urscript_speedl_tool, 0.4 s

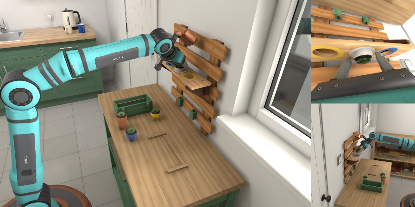R 121 422 1011, 46 71 53, -77 1 64, 71. Base. Camera 767, 0 54 84, 100 0 0

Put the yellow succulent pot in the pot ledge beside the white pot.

speedl(in_tool([0.059, 0.035, -0.139, -0.11, -0.03, -0.11]), a=5)
rq_move(90)
set_base([0.000, 0.000, 0.000])
